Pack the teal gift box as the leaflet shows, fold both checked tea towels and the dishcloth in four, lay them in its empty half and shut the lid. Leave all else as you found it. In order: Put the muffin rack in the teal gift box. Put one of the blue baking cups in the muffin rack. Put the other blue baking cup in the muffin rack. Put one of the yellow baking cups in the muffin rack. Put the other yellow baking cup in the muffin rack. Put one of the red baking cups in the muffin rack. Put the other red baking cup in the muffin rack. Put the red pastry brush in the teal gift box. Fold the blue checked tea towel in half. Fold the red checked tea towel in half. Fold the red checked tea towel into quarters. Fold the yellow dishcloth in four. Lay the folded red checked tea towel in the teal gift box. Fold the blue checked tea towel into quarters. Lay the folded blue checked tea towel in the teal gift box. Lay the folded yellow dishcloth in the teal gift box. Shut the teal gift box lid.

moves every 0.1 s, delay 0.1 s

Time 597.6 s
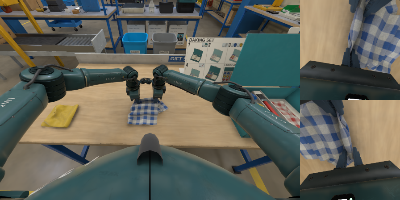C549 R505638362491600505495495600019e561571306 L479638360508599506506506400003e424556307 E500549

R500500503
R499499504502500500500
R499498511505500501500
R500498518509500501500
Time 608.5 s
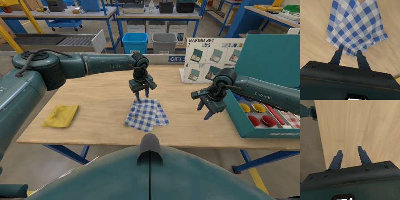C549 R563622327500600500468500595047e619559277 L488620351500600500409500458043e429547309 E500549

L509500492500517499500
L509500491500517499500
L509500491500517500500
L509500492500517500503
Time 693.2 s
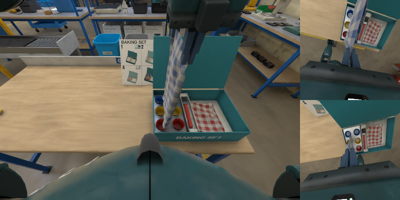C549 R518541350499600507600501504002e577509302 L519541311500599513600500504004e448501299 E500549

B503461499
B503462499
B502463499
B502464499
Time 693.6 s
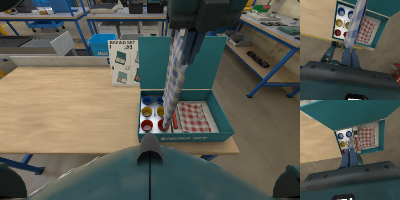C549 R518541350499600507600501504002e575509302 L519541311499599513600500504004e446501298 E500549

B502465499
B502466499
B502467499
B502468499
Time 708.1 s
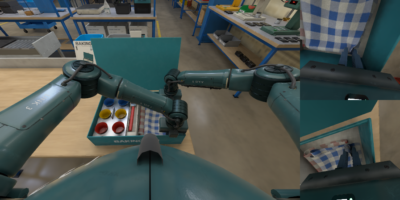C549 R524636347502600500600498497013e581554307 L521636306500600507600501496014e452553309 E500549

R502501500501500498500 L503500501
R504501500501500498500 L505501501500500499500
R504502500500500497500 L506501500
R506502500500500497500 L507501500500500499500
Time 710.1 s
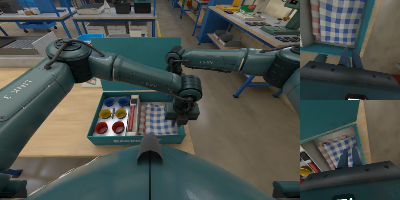C549 R524609348505600501600495496013e583539307 L525609308500600507600500497014e450538310 E500549

R498490500500500501500 L497489501
hold
R500500500
hold
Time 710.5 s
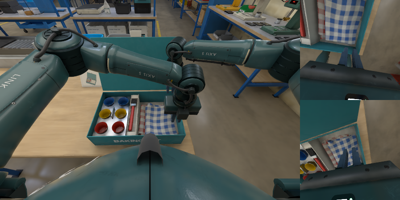C549 R523604348504600501600496496013e583537307 L524604308500600507600501496014e450535310 E500549

hold
hold
R504499501 L494498499499500500500
R509497501500499501503 L487496499499499500505
R513495501 L479494499
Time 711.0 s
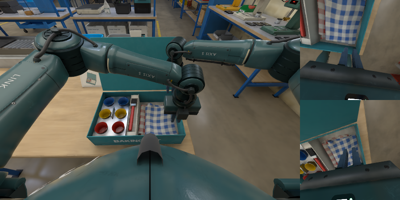C549 R524604348504600501600496496013e583537307 L523604308499600507600501496014e449535310 E500549

R516494501500499502504 L474493498499499500506
R516495502499499502500 L470494498499498500500
R516496502499499501500 L469495498499498500503
R515497501500499501500 L467497499499498500500
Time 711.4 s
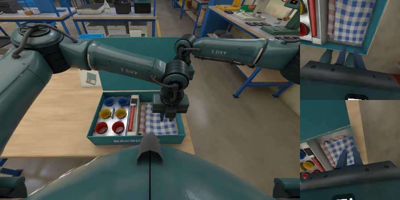C549 R530602349501600500600499498019e589537305 L512602307500600506600500499024e438533310 E500549

R514499499500498501503 L465499500499498500504
R515500495 L463501505498498501500
R515500491500499500500 L460501512498498501504
R514500487500499500500 L458501516498498501500
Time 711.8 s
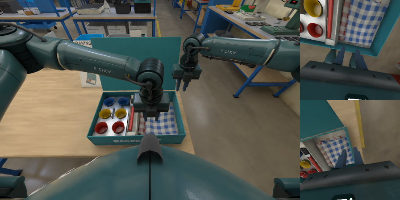C549 R537601348500600500600500500022e597537301 L495601308500600504600500502034e418533306 E500549

R513500483500499500504 L458501519498498501504
R513500482500499500500 L458502521498498501500
R512501481 L459502522498498501504e468499484
R511501480499499500500 L462502520
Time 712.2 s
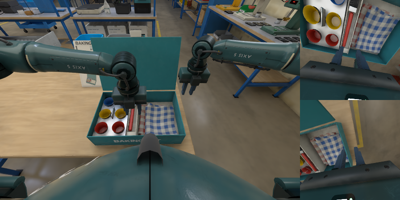C549 R543601342500600500600500502026e602537297 L478601315499600501600501505039e406534301 E500549

R510500480 L464502519500499501503
R509501479500499499500 L465503518
R508501478500499499503 L467504518500499501503
R507501475500499500500e513496486 L468505518
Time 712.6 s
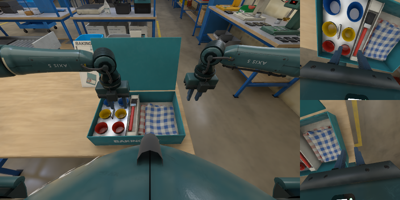C549 R547602332500600500600500503026e611537290 L460603324498600499600502506049e393535293 E500549

R507501475 L470505518500500502500
R505500479 L476504515
R503500485 L484503511501499501500
R501501493 L492501505
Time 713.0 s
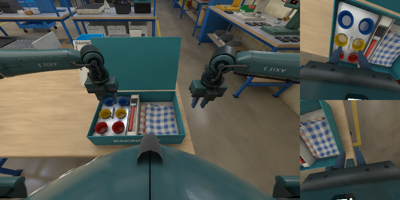C549 R550602322500600501600500504029e615536285 L448604331496600499600504507049e389536290 E500549

hold
R500500500
hold
hold
B500501500
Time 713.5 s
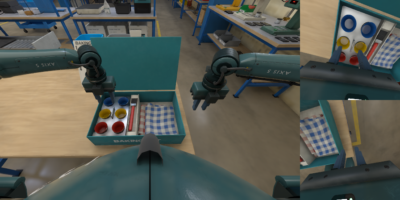C549 R550602321500600500600500504029e615536284 L447604332496600500600504508049e389536289 E500549

B500502500
B500504500
B500505500
B499506500
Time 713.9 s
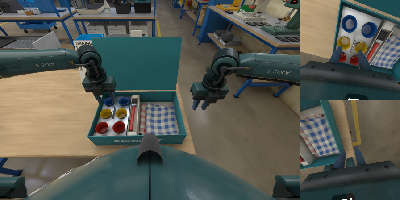C549 R550602321500600500600500504029e616536284 L447604332496600500600504508049e389536289 E500549

B499508500
L500500500 B500510500
B500511500
B499512500
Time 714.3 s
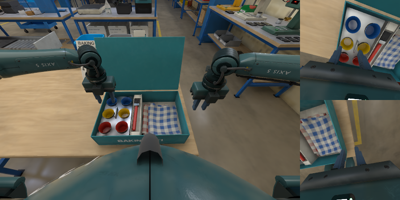C549 R550602321500600500600500504029e616536285 L447604332496600500600504508049e389536289 E500549

B499514501
B499515501
B499516500
B499518500
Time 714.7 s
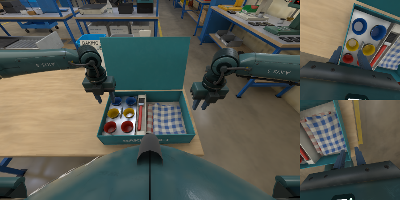C549 R550602321500600500600500504029e615536284 L447605332496600500600504508049e389536289 E500549

B499519500
B499520500
B499522500
B499523501
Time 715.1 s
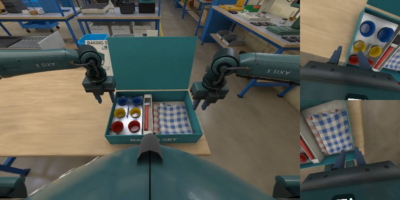C549 R550602321500600500600500504029e615536284 L447604332496600500600504508049e389536289 E500549

B499524501
B499526500
B498527500
B498528500
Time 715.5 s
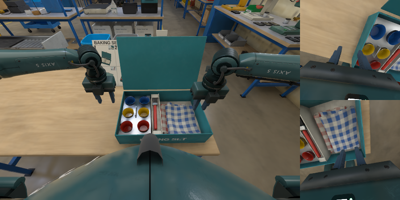C549 R550602321500600500600500504029e615536284 L447604332496600500600504508049e389536289 E500549

B498528501
B499529501
B499531500
B498532500
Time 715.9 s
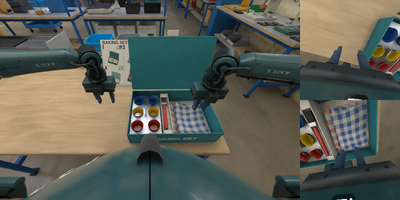C549 R550602321500600500600500504029e617536285 L447604332496600500600504508049e390536289 E500549

B498533501
B498533501
B498534500
B498535500
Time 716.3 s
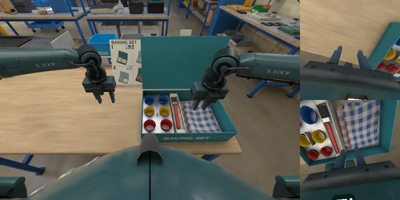C549 R550602321500600500600500504029e617536285 L447604332496600500600504508049e391536289 E500549

B498536501
B498537501
B498537500
B498538500
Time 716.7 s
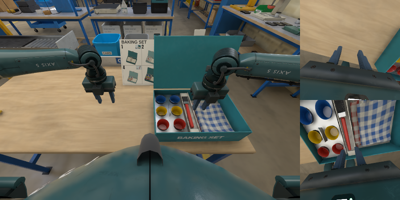C549 R550602321500600500600500504029e617536285 L447604332496600500600504508049e391536289 E500549

B498539501
B498539501
B498539501
B498539500
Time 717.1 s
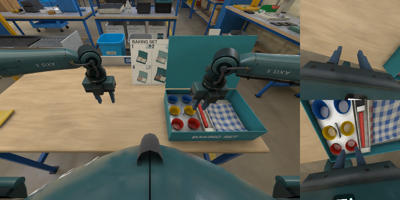C549 R550602321500600500600500504029e615536284 L447604332496600500600504508049e389536289 E500549

B498540500
B498541501
B498541501
B498541501
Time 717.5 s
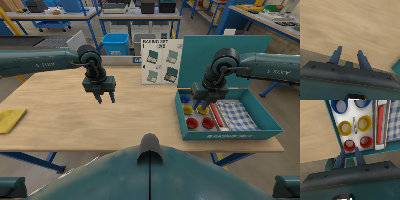C549 R550602321500600500600500504029e616536284 L447604332496600500600504508049e389536289 E500549

B497541500
B497541500
B498540501
B498541501
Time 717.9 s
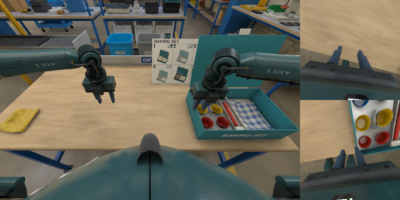C549 R550602321500600500600500504029e618536285 L447604332496600500600504508049e391536290 E500549

B498541501
B498541500
B498540500
B498540501
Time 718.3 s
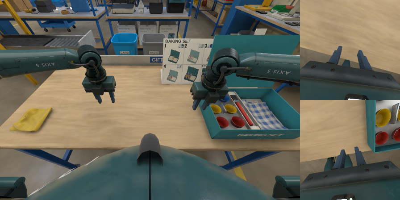C549 R550602321500600500600500504029e618536285 L447604332496600500600504508049e391536289 E500549

B498540501
B498540501
B497539500
B497539500
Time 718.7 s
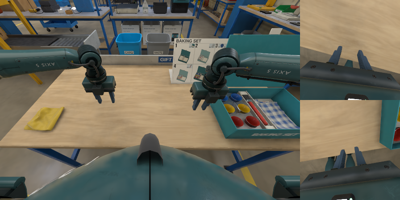C549 R550602321500600500600500504029e618536285 L447604332496600500600504508049e391536289 E500549

B498538501
B498538501
B498537501
B498537500
